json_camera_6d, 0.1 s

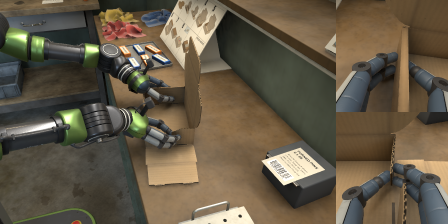R 14 71 783, 86 37 35, 11 53 -84, 0, tips 0 -8 145, 12 9 147, -12 6 146. L 5 -59 956, 85 34 40, 14 59 -80, 5, tips 0 23 145, 12 2 146, -12 0 145. Base. Camera 554, 0 -80 -60
{"right": {"position": [0.014, 0.071, 0.783], "rotation": [0.498, -0.764, -0.410, 0.114, 0.526, -0.843], "gripper": 0.000, "thumb": [0.000, -0.008, 0.145], "index": [0.012, 0.009, 0.147], "middle": [-0.012, 0.006, 0.146]}, "left": {"position": [0.005, -0.059, 0.956], "rotation": [0.504, -0.734, -0.455, 0.136, 0.588, -0.798], "gripper": 0.005, "thumb": [0.000, 0.023, 0.145], "index": [0.012, 0.002, 0.146], "middle": [-0.012, 0.000, 0.145]}, "base": [0.000, 0.000, 0.000]}

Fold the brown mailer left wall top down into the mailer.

{"right": {"position": [0.013, 0.073, 0.785], "rotation": [0.488, -0.774, -0.404, 0.119, 0.518, -0.847], "gripper": 0.000, "thumb": [0.000, 0.001, 0.140], "index": [0.012, -0.002, 0.143], "middle": [-0.012, -0.001, 0.143]}, "left": {"position": [0.009, -0.064, 0.952], "rotation": [0.400, -0.769, -0.499, 0.145, 0.591, -0.794], "gripper": 0.000, "thumb": [0.000, 0.016, 0.142], "index": [0.012, 0.007, 0.143], "middle": [-0.012, 0.004, 0.143]}, "base": [0.000, 0.000, 0.000]}
